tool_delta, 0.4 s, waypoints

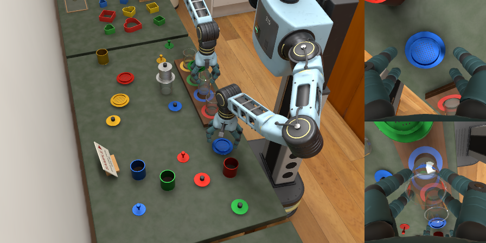R 92 1009 1146, 0 100 0, 100 0 4, 38, tips 19 -26 130, 19 29 131, -19 29 131, -19 -27 131. L 153 1074 880, 0 100 0, -96 0 29, 81, tips 19 48 131, 19 -48 131, -19 -49 131, -19 49 131. Base. Camera 1128, 0 74 67, 100 0 0

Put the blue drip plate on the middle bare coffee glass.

R502500506500500500485t500512497i500480494m500480494r500519494 L500500504500500500501t500500500i500499500m500500500r500501500 B500500500
